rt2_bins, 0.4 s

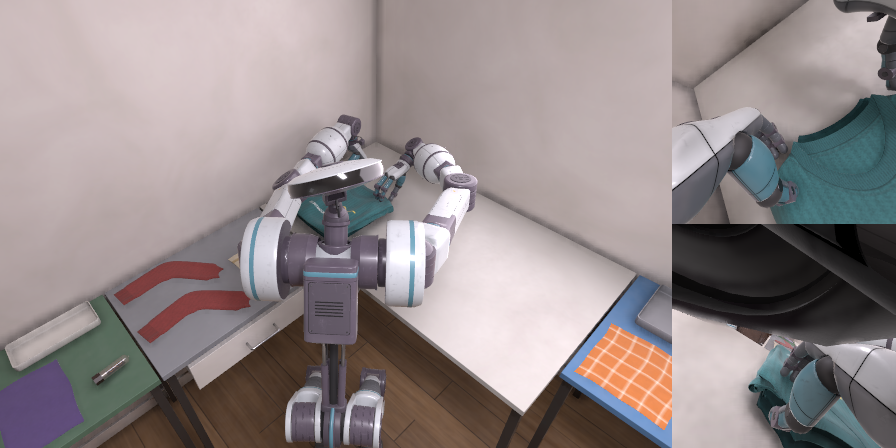R 759 -137 63, -40 35 -85, -62 58 53, 55, tips 22 21 153, 30 96 155, 6 96 154. L 922 27 50, -40 36 -84, -63 57 54, 51, tips 21 -22 153, 29 -94 154, 6 -94 154. Base. Camera -788 -133 1292, 74 11 -66, 9 -99 -5

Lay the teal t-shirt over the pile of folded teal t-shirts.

0 128 128 128 128 128 128 141 127 127 128 128 125 128 128 125 128 128 128 128 128 128 128 162 128 124 128 128 132 128 128 131 128 128 128 128
